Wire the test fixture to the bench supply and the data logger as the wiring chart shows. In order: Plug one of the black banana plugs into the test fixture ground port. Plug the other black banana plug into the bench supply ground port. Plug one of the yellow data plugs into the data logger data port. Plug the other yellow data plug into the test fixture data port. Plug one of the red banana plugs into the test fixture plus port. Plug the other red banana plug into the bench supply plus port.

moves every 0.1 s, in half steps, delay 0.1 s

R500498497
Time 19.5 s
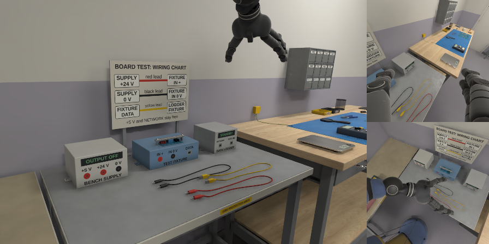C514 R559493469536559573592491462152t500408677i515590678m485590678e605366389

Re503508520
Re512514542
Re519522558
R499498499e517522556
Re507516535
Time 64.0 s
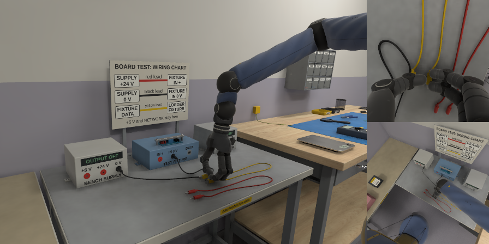C514 R529607468488599492554500416003t500486659i515512660m485512660e631470501

R500500497
R500502497
hold
R500496497m500501500
hold
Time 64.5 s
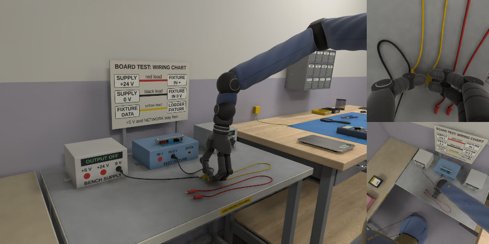C514 R529607468487599492554500416003t500486659i515512660m485511660e631470501

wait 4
R501498499
hold
hold
R500498497
hold
hold
R500500492m500500501
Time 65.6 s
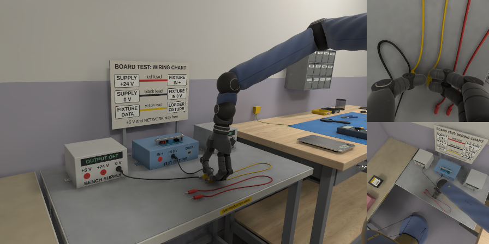C514 R529607468488599492554500416004t500486659i515512660m485512660e631470501

R501500487499500501500
R503500486
R506500489
R506500486m500502502
R506500486m500502502
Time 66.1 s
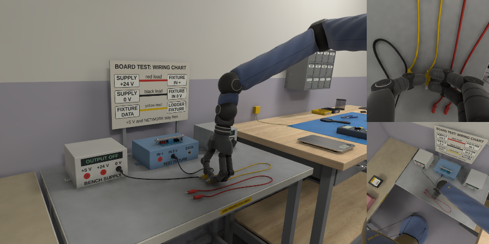C514 R530607466487599491554500416004t500485659i515512660m485511659e632470501

R506500486500504500500t500502499
R507500484500512500500
R506502486501520499500m500500499
R501500490501526496500t500500501
R499498493504528490500
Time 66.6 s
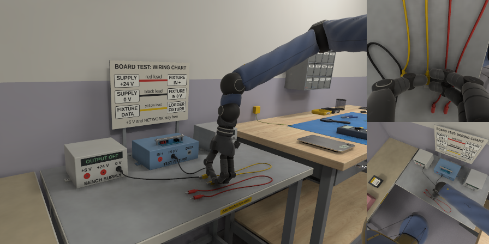C514 R531608464487599493545500411002t500488657i515512660m485512661e633471502

R496498496507526484500t500499502
R493498501507516482500e434484496
R492496503506506483500t500498502
R493496504503498489500
R496498504501494496500
